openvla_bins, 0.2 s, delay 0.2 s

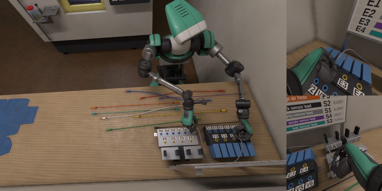R 323 203 847, 57 65 50, -56 76 -35, 0, tips 18 38 107, 20 52 108, 6 46 62, -10 43 56, -22 42 51. L 580 269 843, -44 80 41, -74 -58 34, 0, tips 18 -40 106, 19 -51 107, 7 -45 62, -10 -44 56, -22 -42 51. Base. Camera 1003, -5 -45 -89

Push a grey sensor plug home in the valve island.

126 132 126 126 133 132 0 128 128 128 128 128 128 128 128 128 128 128 128 128 128 128 128 127 127 128 128 128 22 127 144 134 125 112 133 128 129 133 128 130 132 128 129 132 128 128 128
